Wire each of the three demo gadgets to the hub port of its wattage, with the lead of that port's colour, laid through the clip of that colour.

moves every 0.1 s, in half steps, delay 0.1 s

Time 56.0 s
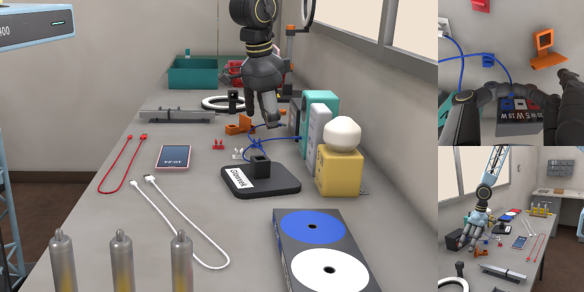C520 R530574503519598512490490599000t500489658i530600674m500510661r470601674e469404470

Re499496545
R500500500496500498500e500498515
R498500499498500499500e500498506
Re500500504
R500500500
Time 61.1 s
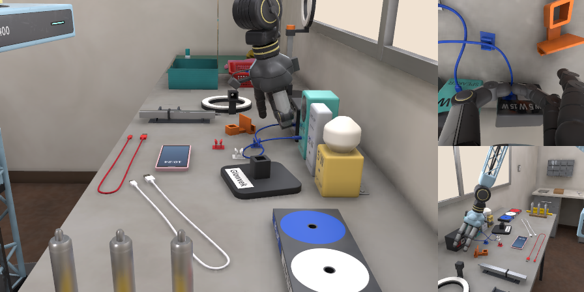C520 R538573503527596512488491599000t500488658i530600674m500510661r470600674e470404474

hold
R496500500t500498500m500502500
Rt500497500i500507496m500503500r500507496
R497500501t500495500i500514491m500505499r500512493
Ri500515490m500504499r500514491
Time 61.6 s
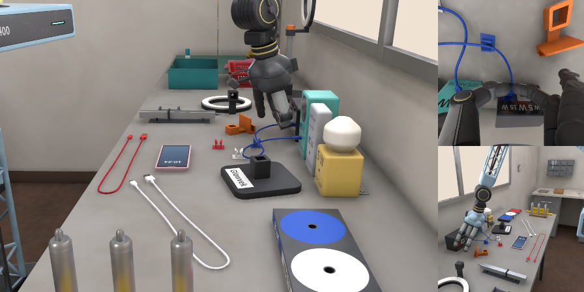C520 R537573503527596512487491599004t500486658i530604672m500512661r470604671e470404474

R498500499i500514490r500513492
Ri500511491m500501500r500510493
Rr500509493
R499498502500502500500t500498500i500505496m500501500r500506495
R491486507500512504500t500495500m500505500
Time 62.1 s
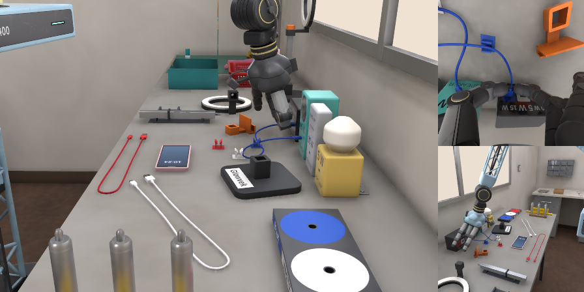C520 R537573503527596512488491599010t500483658i530623658m500516660r470623659e470404475

R481474516501524507500
R469478533502540512500
R461492549502554516500m500501500
R458514554502554516500
R463532548501546513500
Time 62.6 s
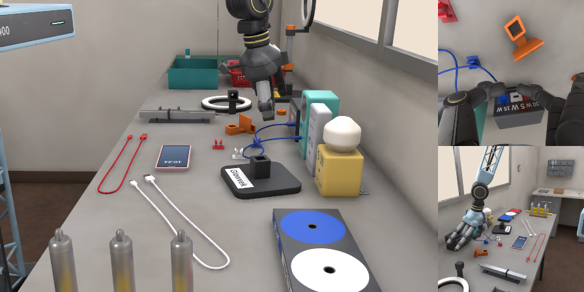C520 R530570510520598506521490597019t500478658i530625657m500520660r470625657e466399485

R473548528501528509500
R486554514
R487538510500502500500
R482516517
R478500523
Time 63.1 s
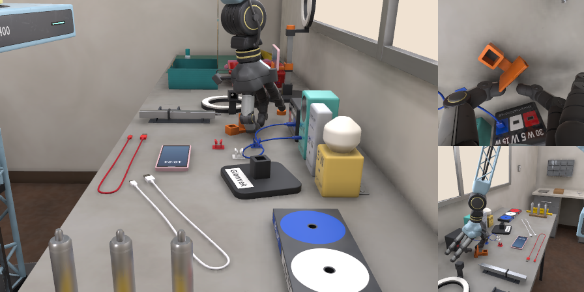C520 R524581517516599503538491592019t500478658i530625657m500520660r470625657e470406499

R478498521
R488500514
hold
hold
hold
